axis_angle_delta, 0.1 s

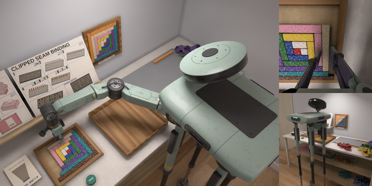R 580 553 45, 0 0 -100, 100 9 0, 29. Base. Camera -230 635 1203, 52 -42 -74, -61 -79 2

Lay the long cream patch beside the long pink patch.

position: 0.0 0.0 1.2
